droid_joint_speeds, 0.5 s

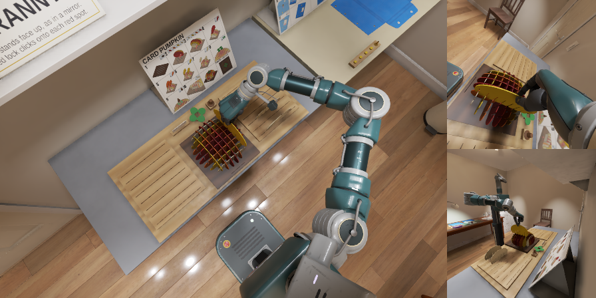R joints 97 63 -107 89 133 -62 -72, 522 -224 233, 0 7 -100, 9 99 7, 0, tips 15 42 124, 17 54 125, 6 44 67, -10 42 59, -21 41 53. Torso joints 762. Base. Camera 274 37 1082, 20 -19 -96, -65 -76 1

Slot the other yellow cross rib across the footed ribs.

[-0.17, -0.03, 0.02, -0.06, 0.00, 0.08, -0.13, 1.00, 0.000, 0.000, 0.000, 0.000, 0.000, 0.000, 0.000, 0.000, 0.000, 0.000, 0.000, 0.000, 0.000, 0.000, 0.000, 0.000, 0.000, 0.000, 0.000]
